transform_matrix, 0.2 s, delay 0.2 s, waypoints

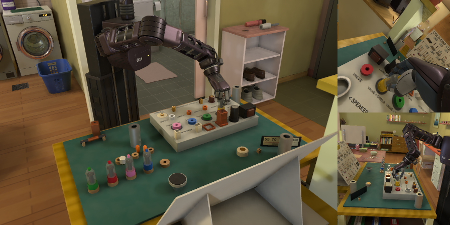R 551 -34 111, 1 1 -100, 92 -40 0, 17, tips 12 24 104, 21 53 105, 3 56 106, -9 36 48, -18 35 43. Base. Camera 965 -994 640, -51 71 -49, 83 56 -4
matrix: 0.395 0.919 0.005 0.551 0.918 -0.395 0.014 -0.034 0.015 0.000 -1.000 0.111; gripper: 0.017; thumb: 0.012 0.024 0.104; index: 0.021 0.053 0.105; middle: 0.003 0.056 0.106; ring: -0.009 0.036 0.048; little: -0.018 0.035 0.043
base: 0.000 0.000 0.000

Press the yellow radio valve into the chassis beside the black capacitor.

matrix: 0.398 0.917 0.002 0.552 0.917 -0.398 -0.002 -0.037 -0.001 0.003 -1.000 0.114; gripper: 0.002; thumb: 0.017 0.059 0.087; index: 0.017 0.036 0.098; middle: 0.004 0.036 0.096
base: 0.000 0.000 -0.001
